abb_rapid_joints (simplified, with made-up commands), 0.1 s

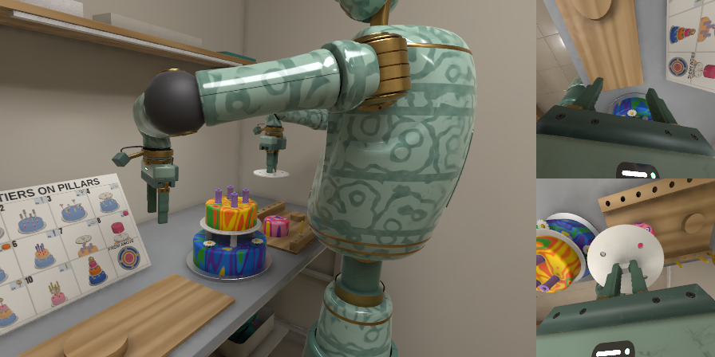R joints 34 67 -39 128 113 -120 107, 332 -318 1069, 0 1 -100, -27 -96 -1, 17. L joints 78 33 -91 89 107 -98 -43, 485 168 1031, 1 2 -100, 76 -65 0, 76. Torso joints 474. Base. Camera 53 824 1292, 24 -95 -21, -96 -26 6
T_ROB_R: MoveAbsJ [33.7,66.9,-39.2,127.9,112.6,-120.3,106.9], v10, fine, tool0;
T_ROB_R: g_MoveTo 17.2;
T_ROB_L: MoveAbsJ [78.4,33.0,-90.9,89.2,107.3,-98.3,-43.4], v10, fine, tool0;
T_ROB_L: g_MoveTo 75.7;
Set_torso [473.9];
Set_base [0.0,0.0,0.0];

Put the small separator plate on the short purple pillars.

T_ROB_R: MoveAbsJ [44.5,57.6,-48.2,127.0,116.7,-128.5,119.9], v500, fine, tool0;
T_ROB_R: g_MoveTo 0.0;
Set_base [0.0,-0.1,0.0];
